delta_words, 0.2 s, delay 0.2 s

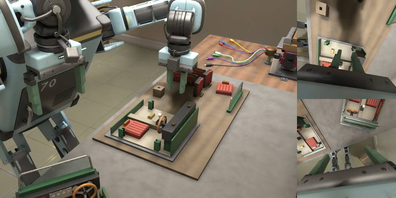R -190 372 624, 0 100 0, -62 0 -78, 110. L 99 486 893, 1 100 -1, 88 -1 -47, 31. Base. Camera 609, 1 51 86, 100 -2 0

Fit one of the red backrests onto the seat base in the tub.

R right 0 L right 57 down 8 away 91 ccw 1 B500500500
